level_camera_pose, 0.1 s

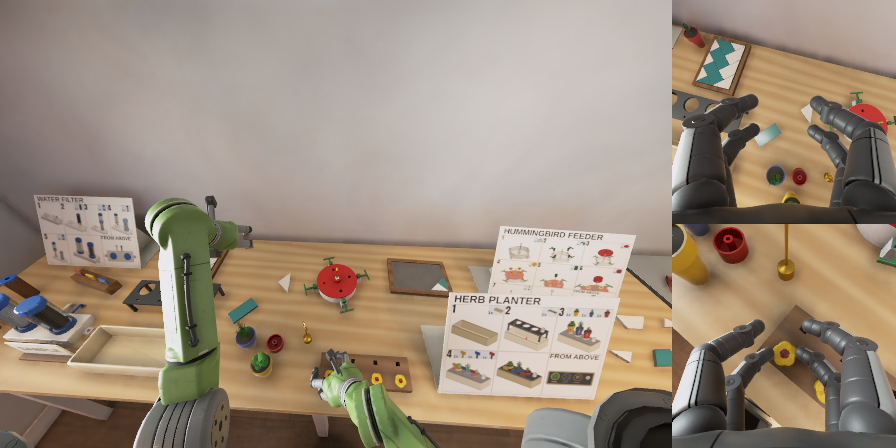R -23 717 215, -37 78 50, 80 0 60, 38, tips 18 -27 147, 18 27 146, -18 20 149, -18 -20 149. L -285 433 439, -12 77 63, 98 0 18, 54, tips 18 35 147, 18 -35 147, -18 -36 147, -18 36 147. Base. Camera 767, 0 64 76, 100 0 0
R494679304463578550580500560038t500500500i500500500m500500500r500500500 L429608360488577563598500518054t500500500i500500500m500500500r500500500 B500500500

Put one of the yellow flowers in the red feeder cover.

R494678304463578550580500560039m500489497r500510497 L429608360489577563598500518054m500499500r500501500
